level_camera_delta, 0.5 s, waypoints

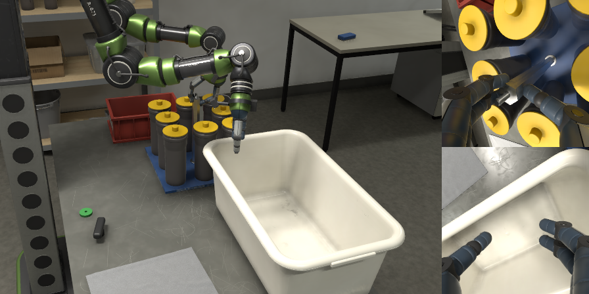R 75 705 1249, -1 100 0, 9 0 100, 61, tips 0 -39 145, 12 39 147, -12 38 146. L -55 765 1646, -50 87 -1, 87 50 4, 18, tips 0 17 144, 12 -16 145, -12 -19 146. Base. Camera 1038, 2 50 86, 100 -4 0

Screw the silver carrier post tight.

R500500500500500499499t500500500i500499500m500500500 L500500498499503500486t500495498i500505498m500505498 B500500500
